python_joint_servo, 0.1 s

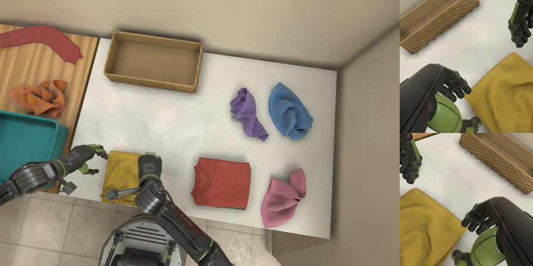R joints 79 33 -81 91 68 -62 50, 558 -64 98, -16 20 -97, 96 26 -10, 41, tips 15 19 124, 21 74 125, 4 75 126, -13 75 122, -28 77 109. L joints 73 38 -72 93 67 -65 44, 554 102 94, -16 -22 -96, -96 25 11, 41, tips 15 -19 124, 21 -75 125, 4 -75 125, -13 -75 122, -28 -77 109. Torso joints 350. Base. Camera 573 -264 897, 19 3 -98, 16 -99 0
right.servo_j([1.384, 0.585, -1.407, 1.588, 1.187, -1.089, 0.864])
right.gripper.move(0.041)
right.move_thumb(0.015, 0.019, 0.124)
right.move_index(0.021, 0.074, 0.125)
right.move_middle(0.004, 0.075, 0.126)
right.move_ring(-0.013, 0.075, 0.122)
right.move_little(-0.028, 0.077, 0.109)
left.servo_j([1.269, 0.669, -1.254, 1.628, 1.167, -1.143, 0.775])
left.gripper.move(0.041)
left.move_thumb(0.015, -0.019, 0.124)
left.move_index(0.021, -0.075, 0.125)
left.move_middle(0.004, -0.075, 0.125)
left.move_ring(-0.013, -0.075, 0.122)
left.move_little(-0.028, -0.077, 0.109)
torso.move(0.350)
base.move(0.000, 0.000, 0.000)

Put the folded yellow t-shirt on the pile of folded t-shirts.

right.servo_j([1.370, 0.507, -1.408, 1.425, 1.232, -1.073, 0.770])
right.move_index(0.021, 0.075, 0.125)
right.move_little(-0.028, 0.076, 0.109)
left.servo_j([1.285, 0.600, -1.289, 1.471, 1.213, -1.108, 0.695])
left.move_thumb(0.015, -0.018, 0.125)
